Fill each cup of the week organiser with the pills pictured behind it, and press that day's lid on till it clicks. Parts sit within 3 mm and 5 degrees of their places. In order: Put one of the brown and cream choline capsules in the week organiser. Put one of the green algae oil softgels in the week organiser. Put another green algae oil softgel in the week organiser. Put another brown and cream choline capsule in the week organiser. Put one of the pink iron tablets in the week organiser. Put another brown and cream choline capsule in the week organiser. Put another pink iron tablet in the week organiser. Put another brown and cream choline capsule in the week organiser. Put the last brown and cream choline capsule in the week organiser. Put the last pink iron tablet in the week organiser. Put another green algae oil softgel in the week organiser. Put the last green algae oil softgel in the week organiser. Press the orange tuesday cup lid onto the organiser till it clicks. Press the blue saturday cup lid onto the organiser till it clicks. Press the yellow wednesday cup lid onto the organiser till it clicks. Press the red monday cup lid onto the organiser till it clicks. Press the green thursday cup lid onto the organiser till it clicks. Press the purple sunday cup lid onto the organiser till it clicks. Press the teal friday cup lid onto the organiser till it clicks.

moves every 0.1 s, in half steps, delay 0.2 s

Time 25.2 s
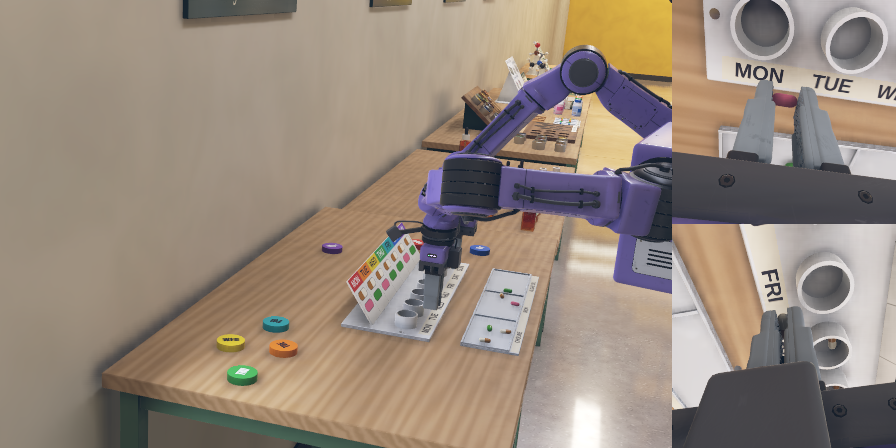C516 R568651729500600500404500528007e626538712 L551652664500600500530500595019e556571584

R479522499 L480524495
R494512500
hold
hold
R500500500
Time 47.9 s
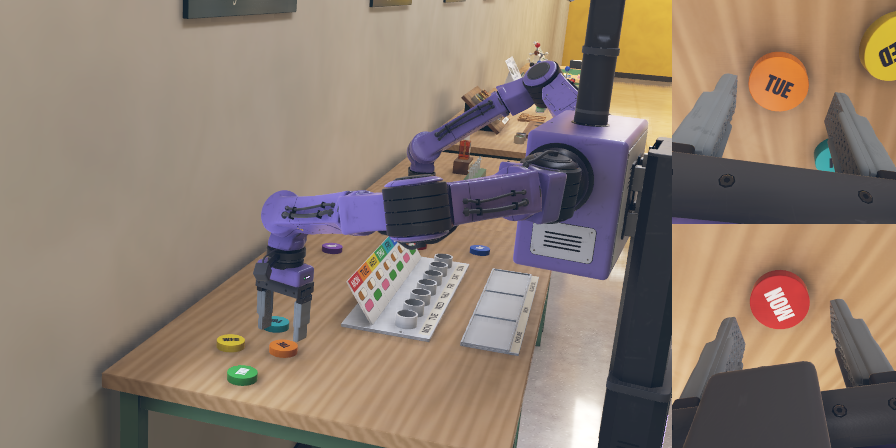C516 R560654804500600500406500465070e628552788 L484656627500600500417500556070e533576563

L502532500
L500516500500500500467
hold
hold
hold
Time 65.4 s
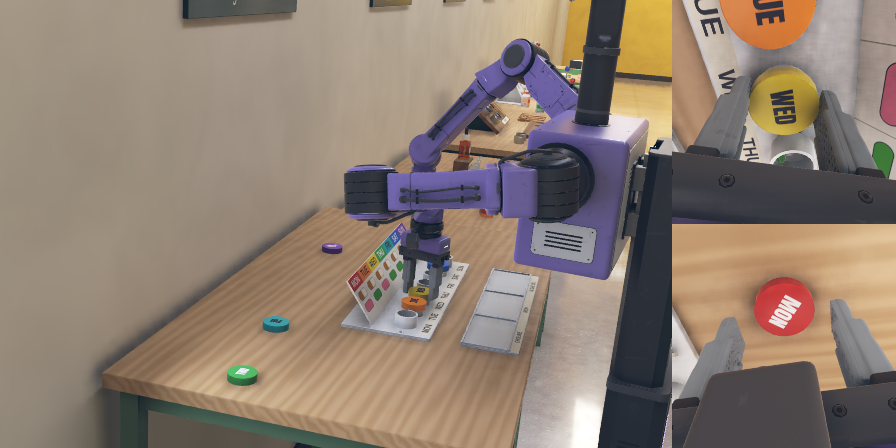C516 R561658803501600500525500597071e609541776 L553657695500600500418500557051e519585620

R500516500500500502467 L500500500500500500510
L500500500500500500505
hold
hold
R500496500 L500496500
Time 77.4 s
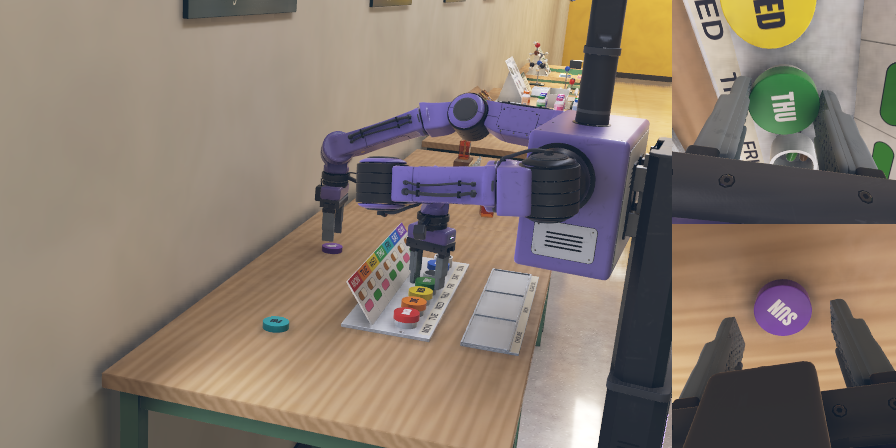C516 R505654783500600500524500597071e580571759 L558657712500600500417500556051e524584637

L500498500
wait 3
R500502500500484500500
R502504500500466500500
R502506500500440500500
R502508498500420500500
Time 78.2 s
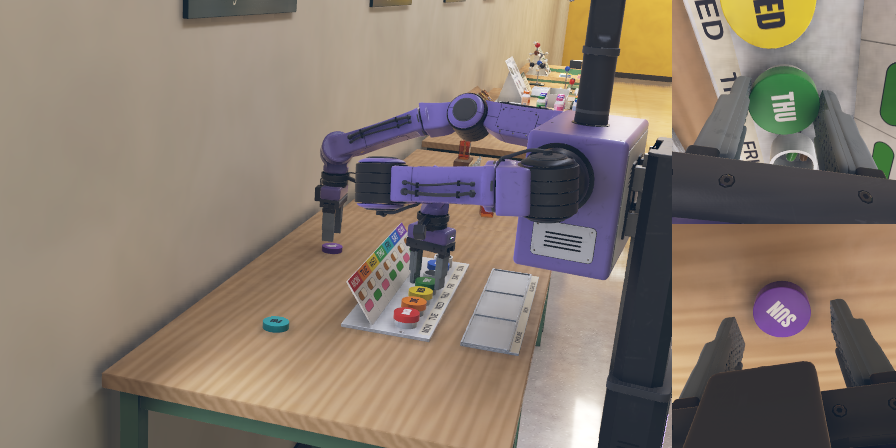C516 R505655784500600500517500599071e580571759 L558657712500600500417500556051e524584637

R502508498500404500500
R502510498500394500500
R504510497500390500500
R504512497500388500500e510512512
R504510497500394500500
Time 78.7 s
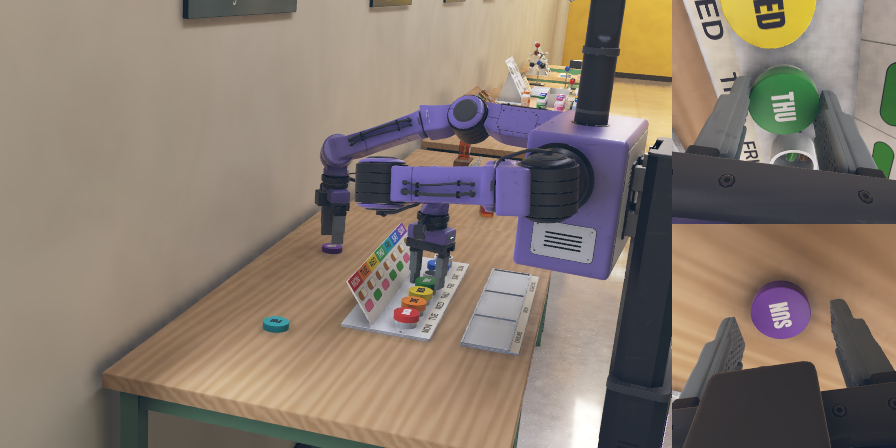C516 R505656783500600500451500587071e580572760 L558657712500600500417500556051e524584637

R502510498500404500500
R502506500500424500500
R502508498500444500500
R500518500500468500500
R500530500
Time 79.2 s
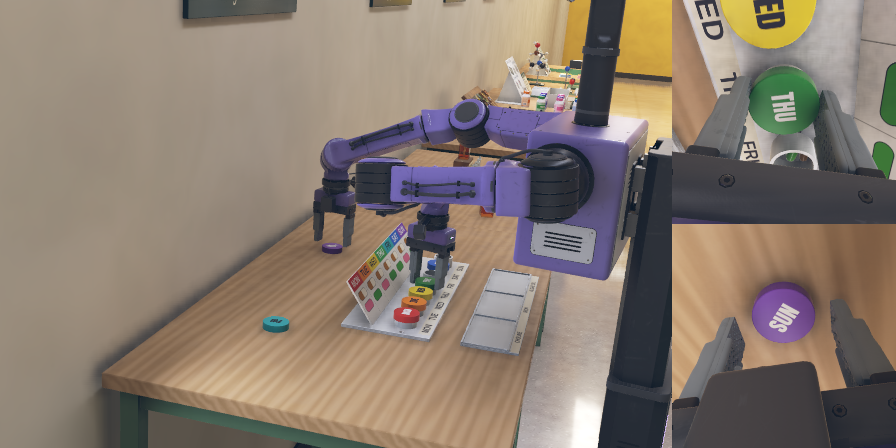C516 R506658783500600500408501539071e581575762 L558657712500600500417500556051e524585637

R500526500
R500516498500498502467 L500498500500500500510
R500504500500500502500 L500498500500500500505
hold
hold
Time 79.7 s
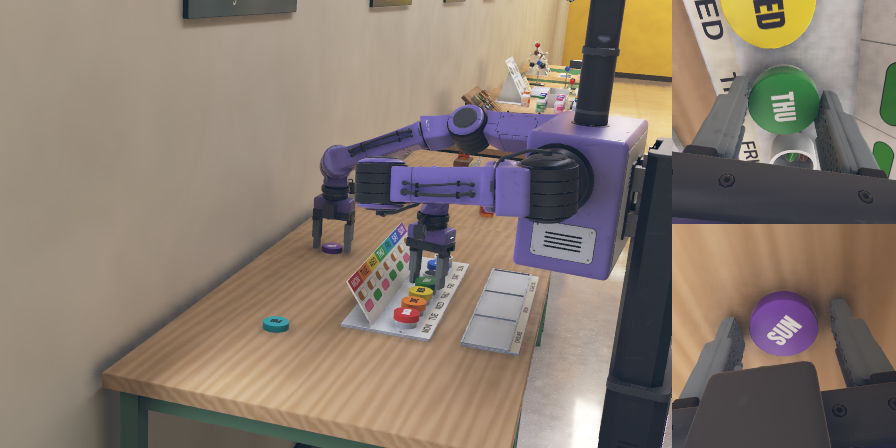C516 R506663783500600500405500533051e581577761 L558657712500600500417500556061e524584637

R500496500 L500498500
R500482500500506500500 L500480500
R500462500500516500500 L500452500500504500500
R502432500500534500500 L498416498500510500500
R506408497500554500500 L488390490500516500515
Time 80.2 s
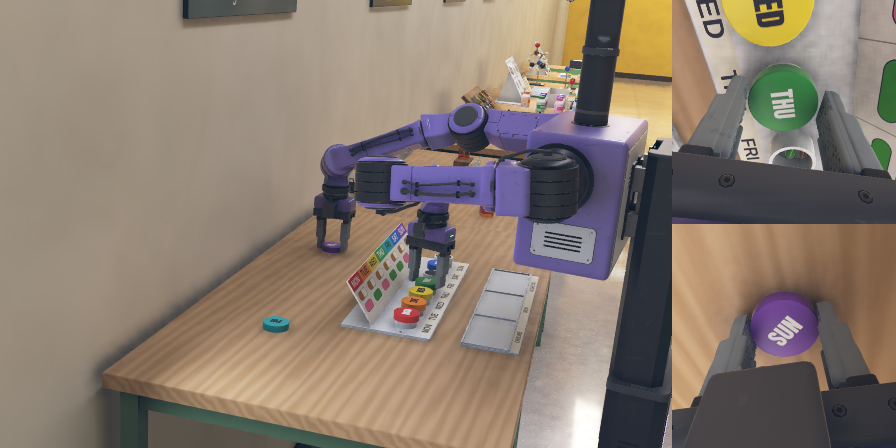C516 R506660783500600500407500536050e581575762 L558654712500600500418500557056e524583637

R523396492500568500500 L459392469500518500500
R548398485500576498500e551390531 L426412443500520500500
R577418475500580498500 L396450422498522500500
R600440467500580498500 L379478411500522500500
R613462460498580498500 L372498406498522500500
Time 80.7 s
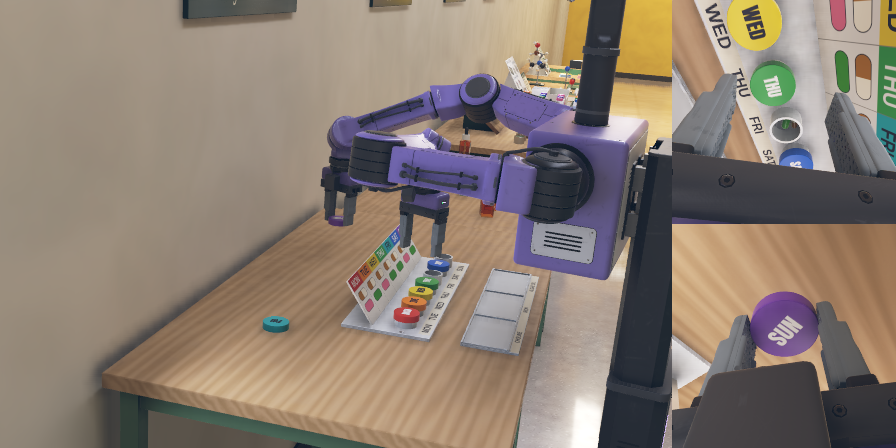C516 R512641781499600501433499575050e589555767 L548635704500600501426500567071e520571625

R620472459498580498500 L370506405500522500500
R622478458498582498500 L372508404498522500500
R623478460500582498500e579412487 L371508402498522500500
R623480460500582498500 L370506405498522502500
R623480460498582498500 L370506405500522500500
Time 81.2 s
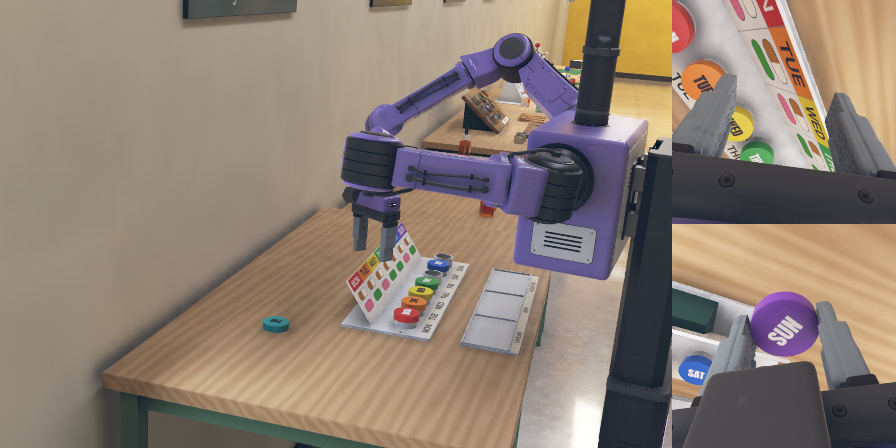C516 R536634773499600501487499599050e607533768 L520635685501600500438500578071e518568601

R623480460498580498500 L370506405500522500500
R621484461498580498500 L370508405500522500500
R617498461500582498500 L372518406498522502500
R609520465500580498500 L379532411498522502500
R583550474500576498500 L405562431498520502500
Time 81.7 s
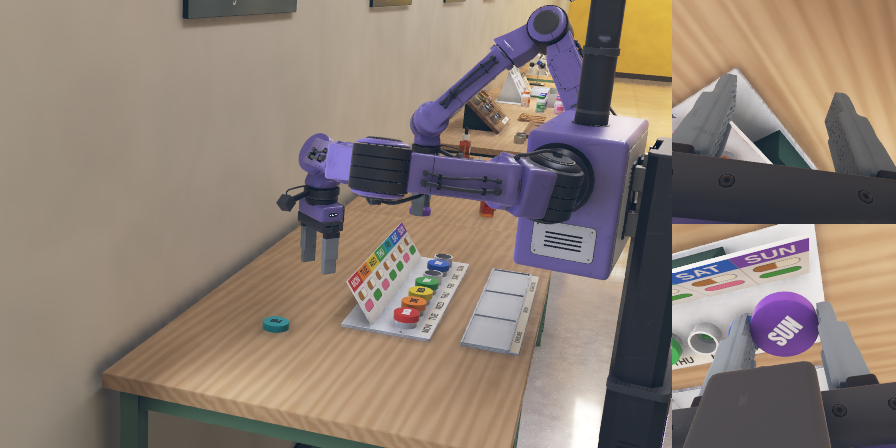C516 R562630764499600500545501589050e622517759 L493637664501600500452500588071e521568587

R550574484500568498500e452502474 L436586453500518502500
R521576494500556498500 L467592478500516500500
R506562499500540500500 L486576492500512500500
R502536502500524500500 L498546498
L502520500
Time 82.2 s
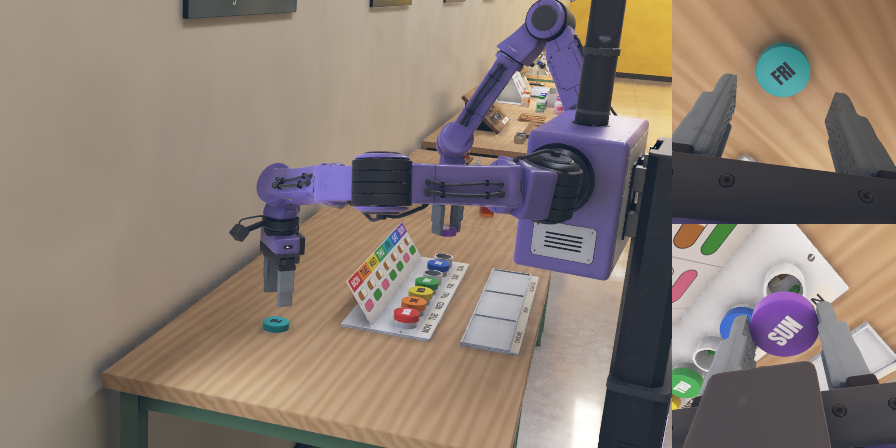C516 R572643761500600500581500559050e615516753 L479652654501600500463500593071e521574586

hold
hold
hold
R498500500
hold
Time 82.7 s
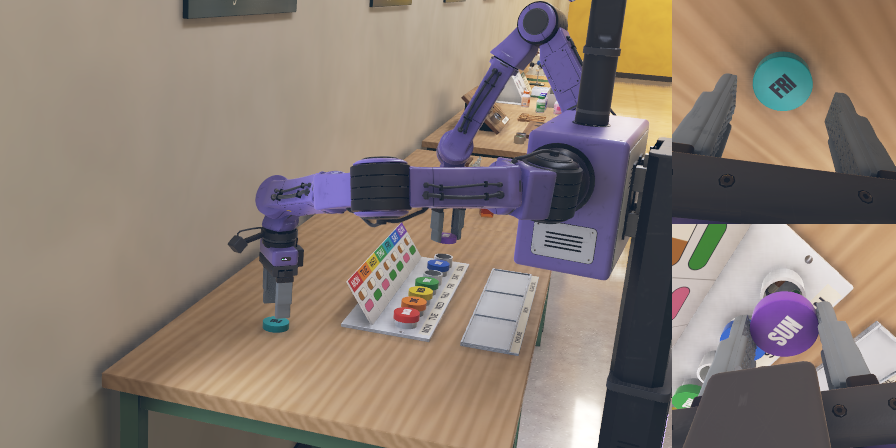C516 R573645761500600500584500555050e613517752 L479654654501600500464500593071e521575586

R500502500
R500518500
R500536500
R500548500
R498548500
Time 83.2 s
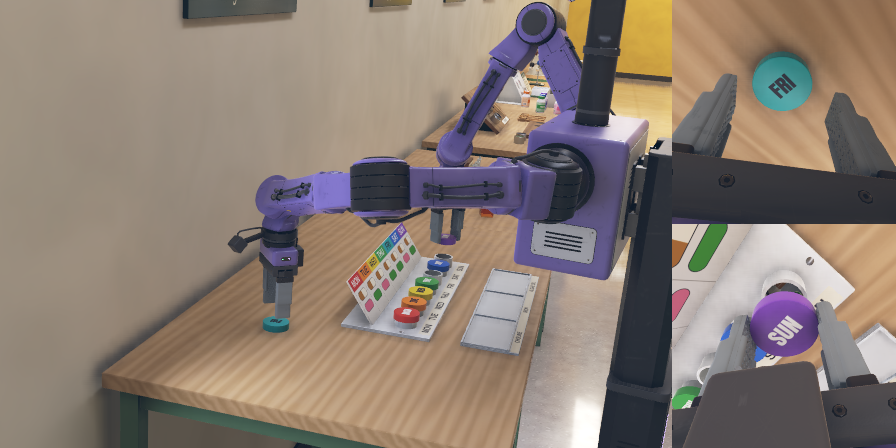C516 R573647761500600500583500555050e610518753 L480654654501600500464500593071e521575586

R500538500
R500528500
R502524500
R502524500
R500526500
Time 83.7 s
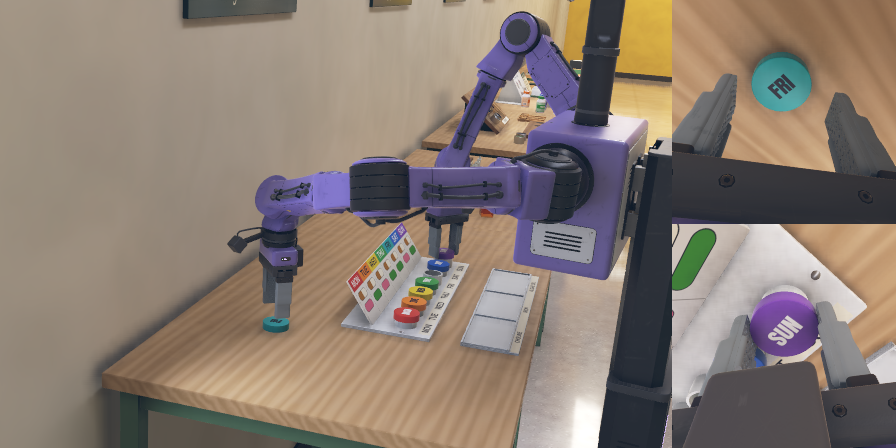C516 R573655761500600500583500555050e604523754 L479654654501600500464500593071e521575586

R500524500
R498522500
hold
R500510500
R500500500
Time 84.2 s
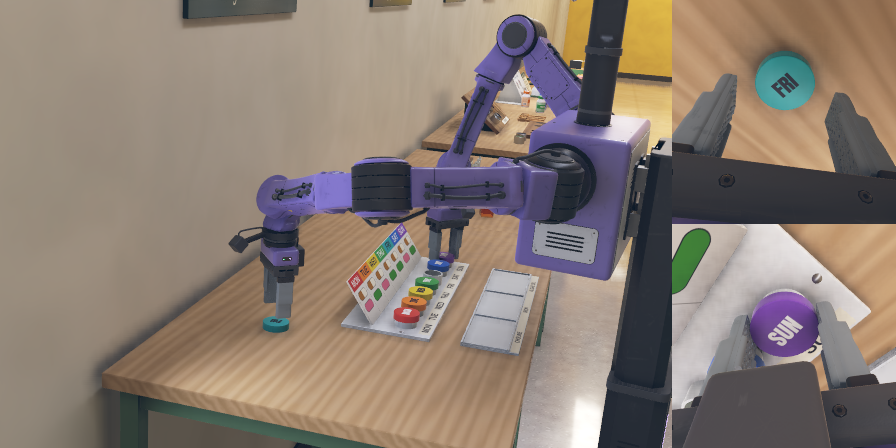C516 R573657761500600501583500555050e602524754 L480654654500600500464500593071e521575586

R500498500
hold
hold
hold
hold
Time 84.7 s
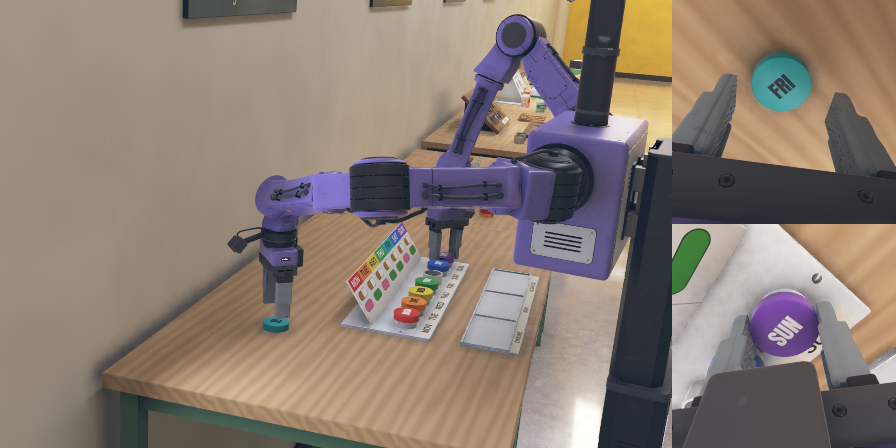C516 R573657761500600500583500555050e602524754 L480654654501600500464500593071e521575586

L500510500500480500500
L502518498500462500500
L502524498500446500500
L502526498500446500500e502522498
L502532500500460500500
L502536500
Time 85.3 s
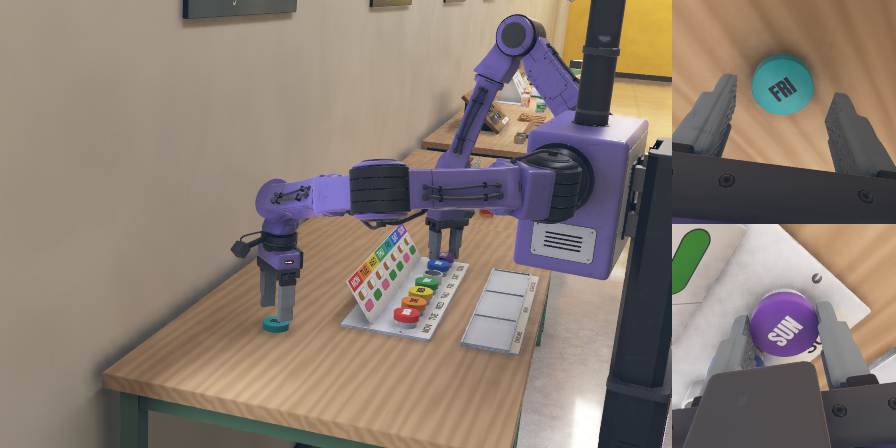C516 R573657761500600500583500555050e602524754 L480657654501600500445500584071e521577586

L502528500
R498498500500500500510 L500516500500500502467
R498498500500500500506
hold
R502500500
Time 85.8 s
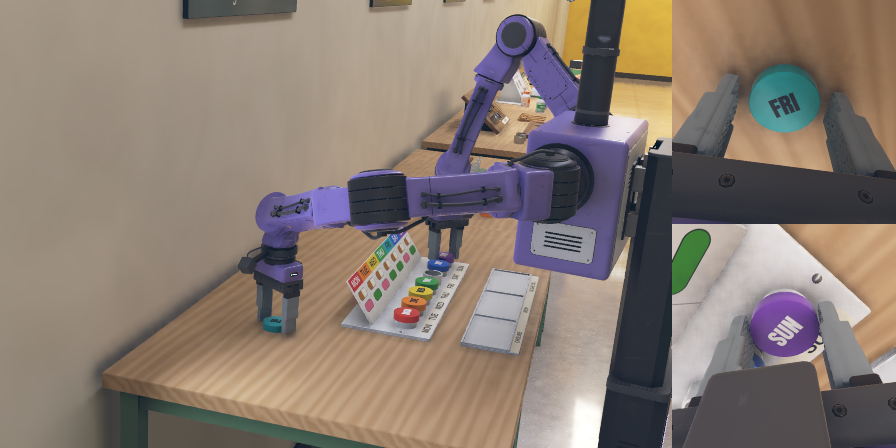C516 R572657761500600500583500555058e602524754 L480662654500600500435500576051e521580586

R502498500 L500498500
R502490500500494500500 L500480500500504500500
R500476502500484500500 L500456500500508500500
R506462511500466500500 L500422500500520500500
R511450524500450500514 L504396501500530498500
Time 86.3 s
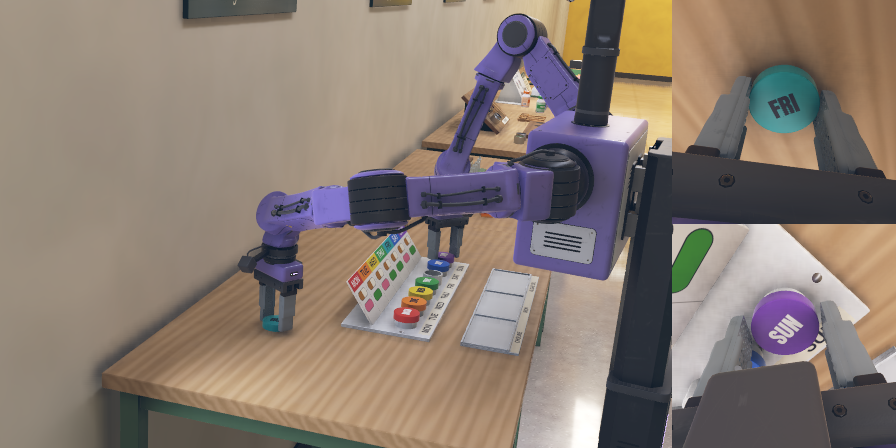C516 R573655761500600500582500558056e604523754 L480660654500600500436500577050e521578586

R520448539500436500500e586482545 L517380515500540500500
R523450548500430500500 L539382531498544500500
R527458554500430500500 L566410559498548500500
R526464552500436500500 L588444579498548498500
R520472543500448500500 L603474590500548498500
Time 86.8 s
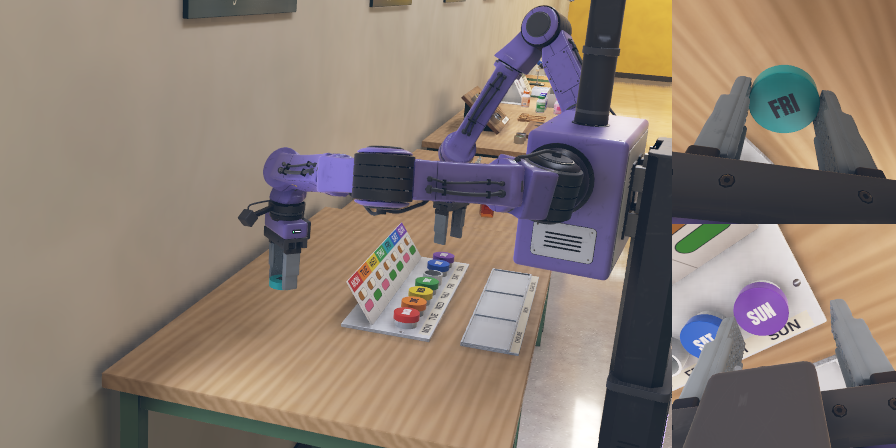C516 R576645768500600500549500587070e621519762 L485637659499600500460500591050e522568584

R514480530500462498500 L608490595500546498500
R507488517 L608494597502546500500
L610496597502548500500e488500574
R500498502500498500500 L610496597502548500500
L610498597500548498500
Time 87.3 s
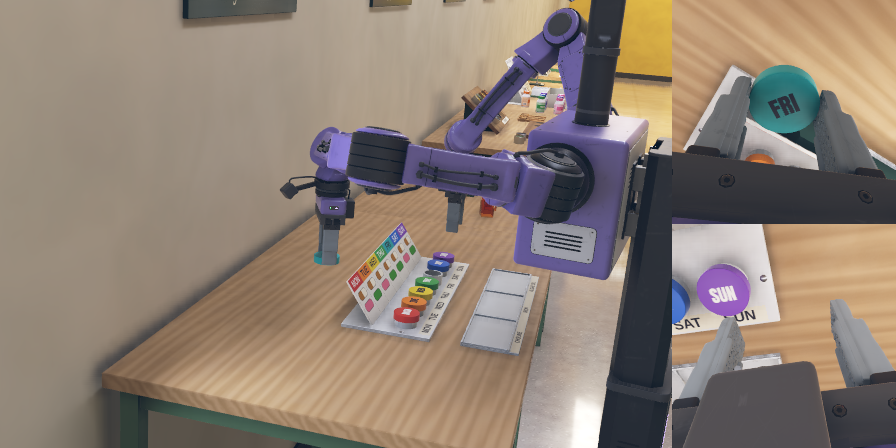C516 R579641775500600500525500597070e631520767 L507634679500600500493500600050e519565597

L610498597500546500500
L610498597500546500500
L610496597502546500500
L610496597502548498500
L610496597502548498500
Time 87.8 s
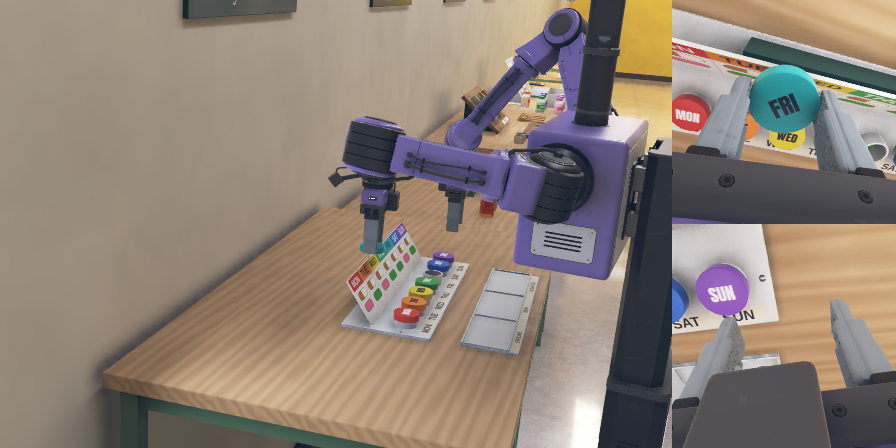C516 R579641775500600500524500597070e631521767 L531633699500600499528501596050e519564618

L610496597502548500500
L610500597502546500500
L607508594502546500500
L591532580502544500500
L568556560502540500500
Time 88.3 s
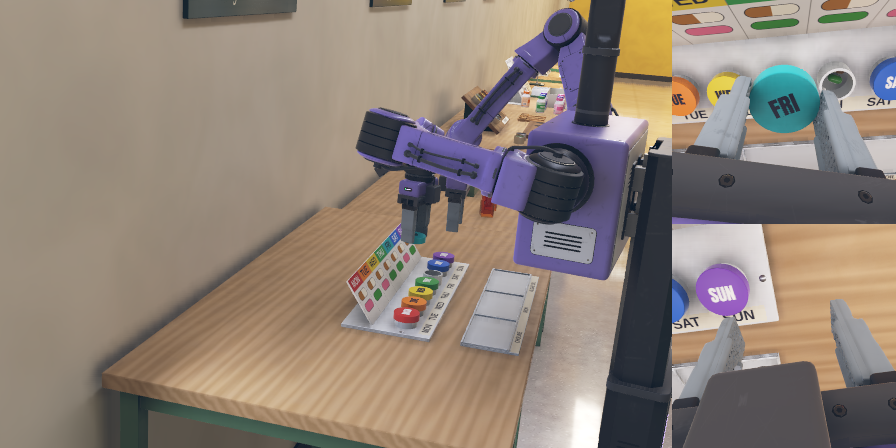C516 R579641775500600500525500597070e631521767 L554633720500600499559500581050e527564642

L537566536502532500500
L515560515502524500500
L501540504
hold
hold
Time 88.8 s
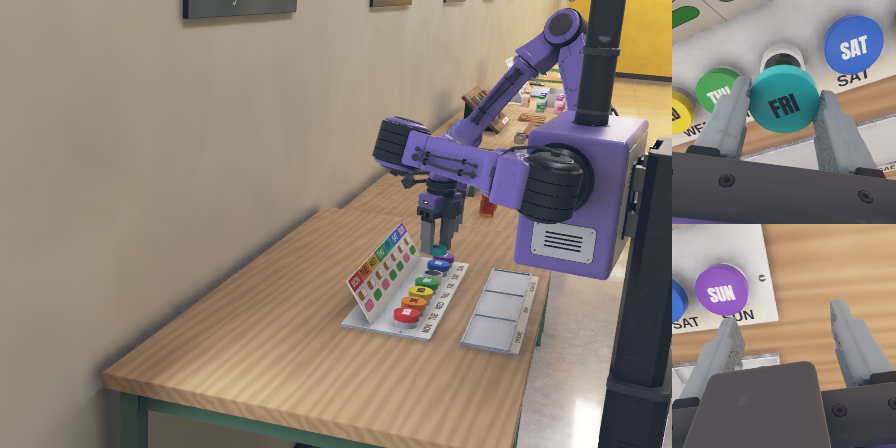C516 R579641775500600500525500597070e631521767 L563644728500600500576500565050e533570652

hold
hold
L500518498
L502536498
L502548498
L502548498
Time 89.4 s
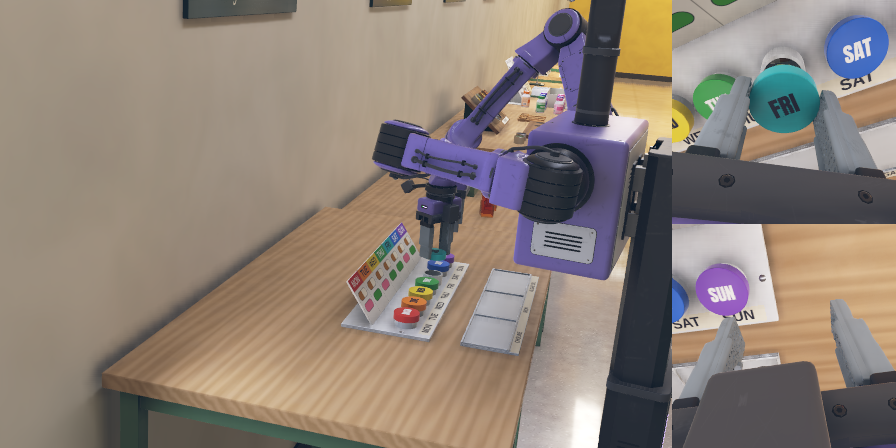C516 R579641775500600499525500597070e631521767 L563646728500600500576500565050e533572652

L500538498
L500530498
L500524500
L500524500
L500524500
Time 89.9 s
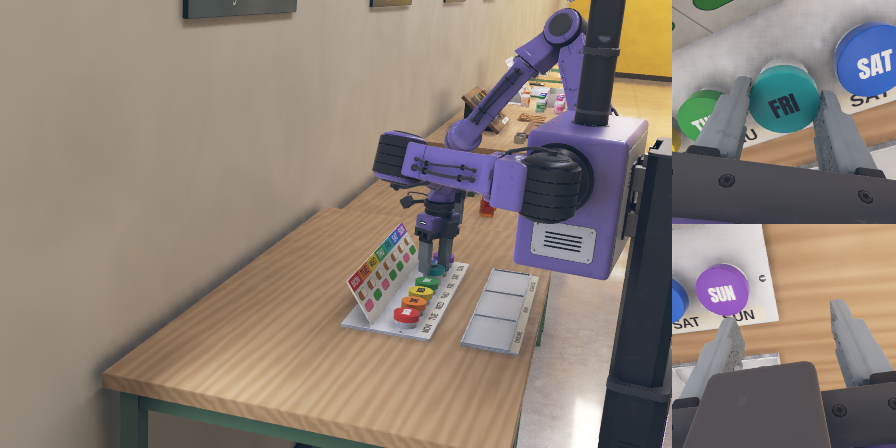C516 R579641775500600499525500597070e631521767 L563655728500600500576500565050e533577653

L500522500
L500524500
L500520500
L500510500
L500502500
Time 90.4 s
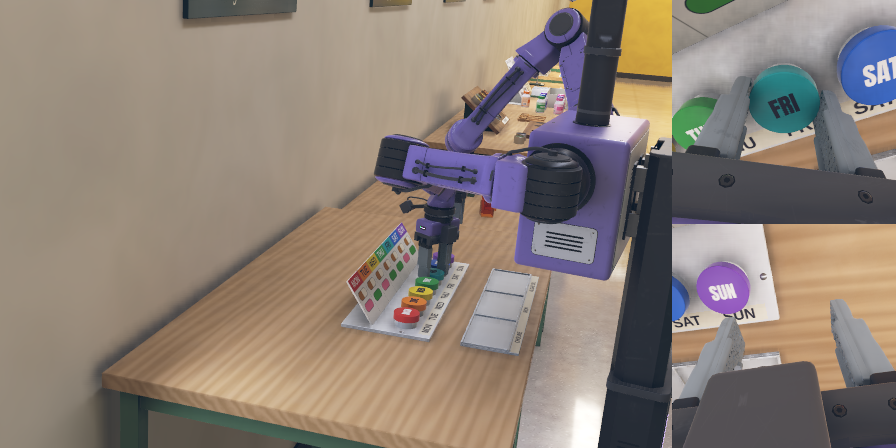C516 R579641774500600500525500597070e631521767 L563657728500600500576500565050e534578653

L500500500
hold
hold
L500500500500500500510
L500500500500500500506
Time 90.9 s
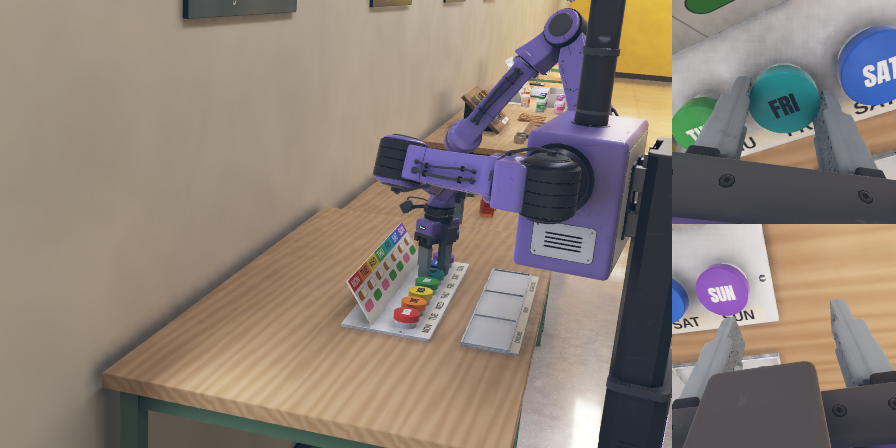C516 R579641775500600500525500597070e631521767 L563657728500600500576500565050e534578653

hold
hold
R500498500 L502496498
R502484500 L501480496
R505470505502500500510 L502458489
R521464525 L504434467
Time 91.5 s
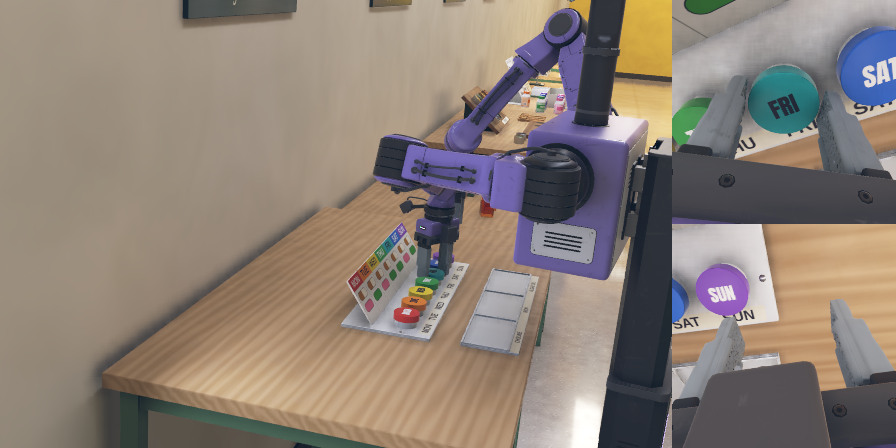C516 R579641775500600499525500597070e632520767 L563657728500600500576500565056e533577653

R539468545e564498504 L507418442500500500524
R552480561e562502506 L509416421
R555490565e535492493 L511422417
R547498556e507486482 L508438427
R535500542e494484481 L505454442
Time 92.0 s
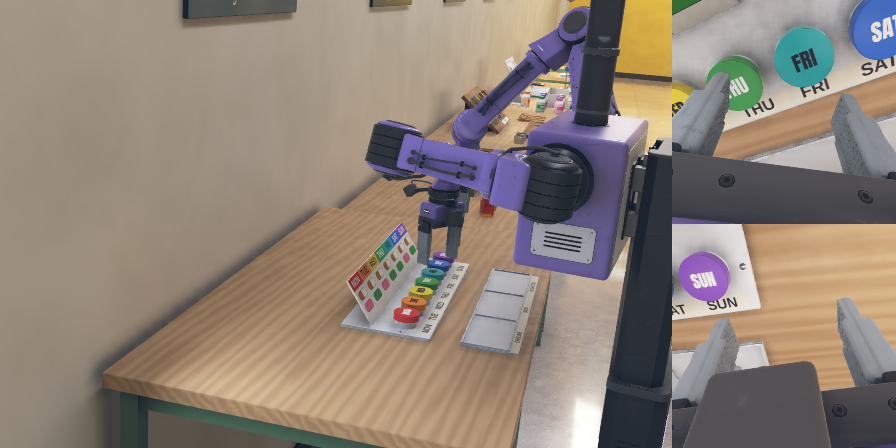C516 R586635782500600500524500597080e642519766 L564642718500600501576499565080e527567643

R519500525e494490489 L501472465
R509500513500500500500e495494495
hold
hold
hold
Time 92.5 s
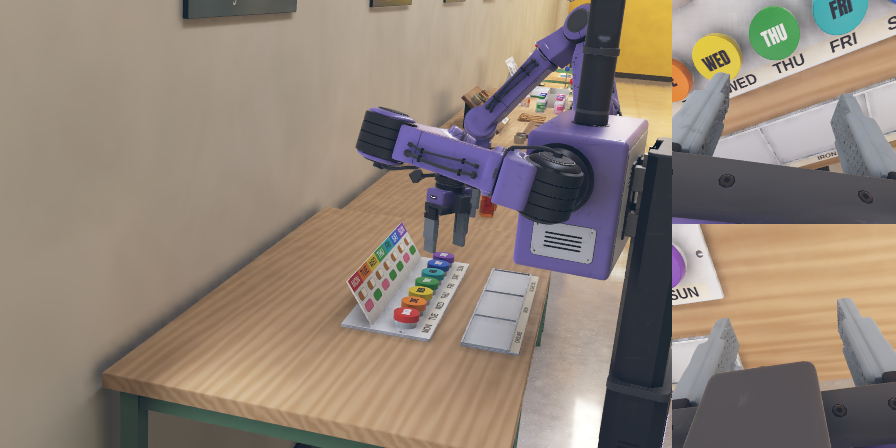C516 R591634789500600500524500597080e642517764 L565634709500600501576500565080e525563637

hold
L500500498
hold
hold
hold
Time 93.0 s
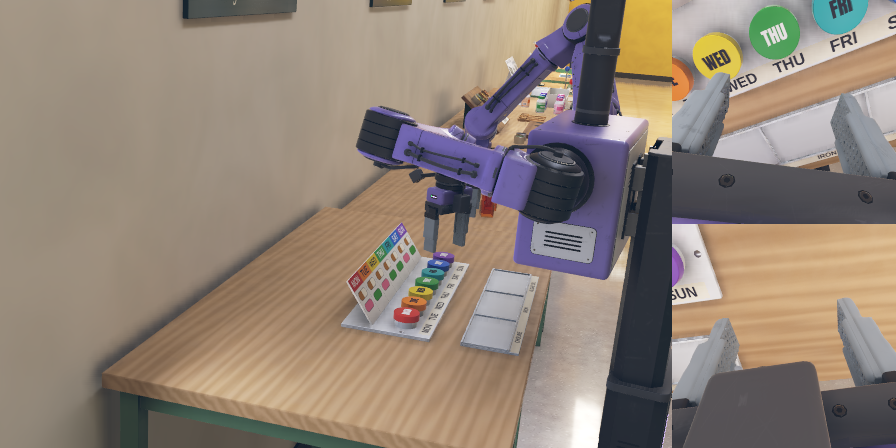C516 R591635789500600500524500597080e641517764 L565634709500600500576500565080e525563637

hold
hold
hold
hold
hold
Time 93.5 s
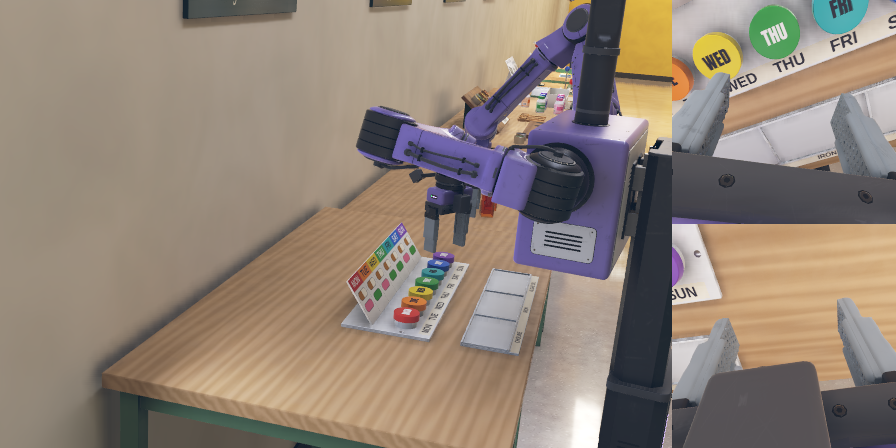C516 R591635789500600500524500597080e641517764 L565634709500600500576500565080e525563637

hold
hold
hold
hold
hold
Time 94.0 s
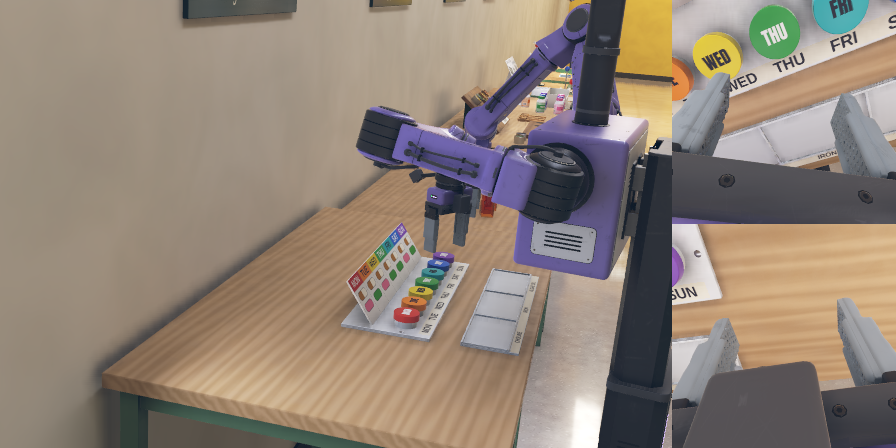C516 R591635789500600500524500597080e641517764 L565634709500600500576500565080e525563637

done
